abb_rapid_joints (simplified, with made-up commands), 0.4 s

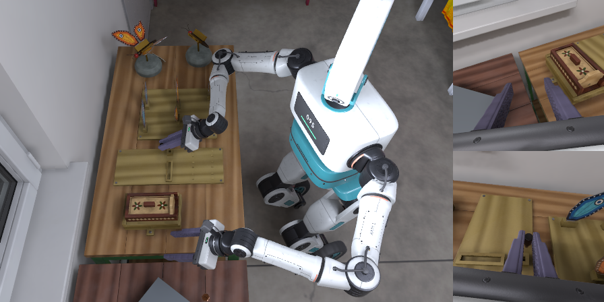R joints 63 45 -76 114 -163 93 89, 584 -263 62, 73 -33 -60, -42 -91 0, 15. L joints 91 51 -90 93 -101 37 14, 670 168 169, 67 -45 -59, -55 -83 0, 60. Torso joints 250. Base. Camera 684 591 1317, -21 -50 -84, -93 37 2
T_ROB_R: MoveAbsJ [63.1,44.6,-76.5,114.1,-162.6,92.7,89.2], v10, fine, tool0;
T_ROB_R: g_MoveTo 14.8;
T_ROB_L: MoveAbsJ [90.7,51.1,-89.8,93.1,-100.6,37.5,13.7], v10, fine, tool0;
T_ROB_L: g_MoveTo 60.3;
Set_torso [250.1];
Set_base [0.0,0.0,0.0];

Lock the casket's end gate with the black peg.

T_ROB_R: MoveAbsJ [69.4,44.1,-75.3,116.6,-156.2,97.2,82.4], v150, fine, tool0;
T_ROB_R: g_MoveTo 0.1;
T_ROB_L: MoveAbsJ [90.9,51.1,-89.7,93.1,-100.4,37.6,13.6], v10, fine, tool0;
Set_torso [249.0];
